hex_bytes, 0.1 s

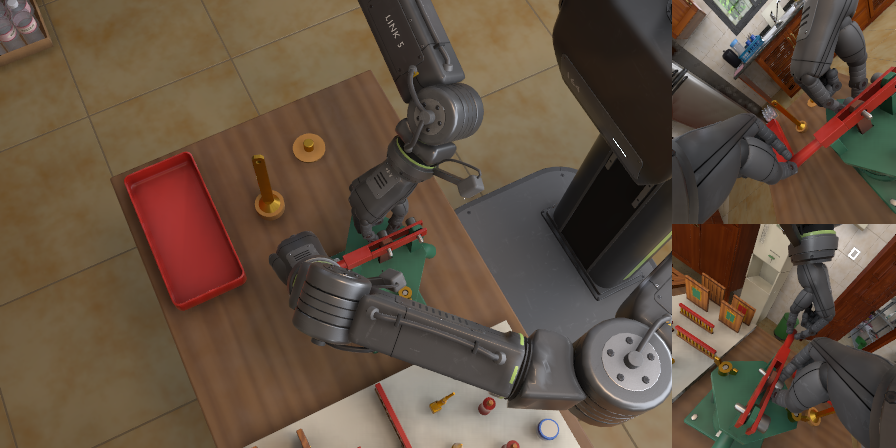R 36 927 378, 7 99 -15, -91 -1 -42, 3, tips 13 27 104, 13 49 106, 5 37 58, -8 34 52, -17 33 47. L -54 918 320, 0 100 0, 43 0 -90, 0, tips 13 -31 105, 13 -48 105, 5 -37 63, -8 -34 55, -18 -33 50. Base. Camera 1148, -2 92 39, 100 3 0

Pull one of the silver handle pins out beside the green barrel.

7BB8027F3800800800FFF8008008008008008008018027EB800800800800800800800800800800800800FE2800800800800800800800800800800800800800800800800800800
